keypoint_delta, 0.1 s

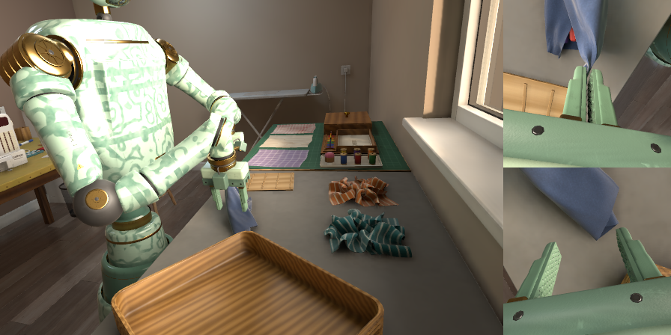R -82 366 773, 5 98 17, 95 0 -30, 61. L -101 344 981, 0 100 0, -100 0 9, 4. Base. Camera 454, -3 33 95, 100 8 0

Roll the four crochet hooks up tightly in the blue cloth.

R499499508503501492495501495 L485500502493501502502501502 B500500500
